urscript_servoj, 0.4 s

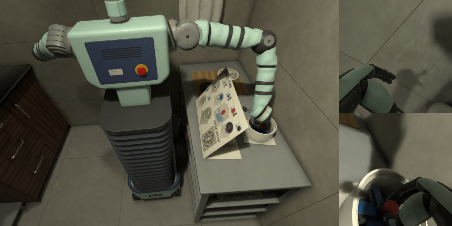R joints -15 87 -104 90 112 69 14, -122 -632 62, 1 0 -100, 38 -93 0, 19, tips 12 24 104, 20 56 105, 4 55 105. L joints 43 57 -47 132 69 -109 106, 413 177 271, 0 0 -100, -100 0 0, 81, tips 13 10 103, 18 -89 104, 3 -89 105. Torso joints 318. Base. Camera -646 -131 817, 67 -2 -74, -9 -100 -4
servoj([-0.2662, 1.5239, -1.8098, 1.5666, 1.9509, 1.1980, 0.2369]) # right
rq_move(196) # right
set_thumb([0.012, 0.024, 0.104]) # right
set_index([0.020, 0.056, 0.105]) # right
set_middle([0.004, 0.055, 0.105]) # right
servoj([0.7473, 0.9893, -0.8201, 2.3114, 1.2085, -1.9063, 1.8579]) # left
rq_move(0) # left
set_thumb([0.013, 0.010, 0.103]) # left
set_index([0.018, -0.089, 0.104]) # left
set_middle([0.003, -0.089, 0.105]) # left
set_torso([0.318])
set_base([0.000, 0.000, 0.0000])

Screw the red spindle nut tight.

servoj([-0.1920, 1.5504, -1.8438, 1.6429, 2.1759, 1.1137, 0.2930]) # right
rq_move(187) # right
set_thumb([0.012, 0.022, 0.104]) # right
set_index([0.021, 0.058, 0.105]) # right
set_middle([0.005, 0.058, 0.106]) # right
servoj([0.7420, 0.9875, -0.8221, 2.3081, 1.2004, -1.8999, 1.8531]) # left
set_torso([0.320])
set_base([0.000, 0.000, -0.0004])
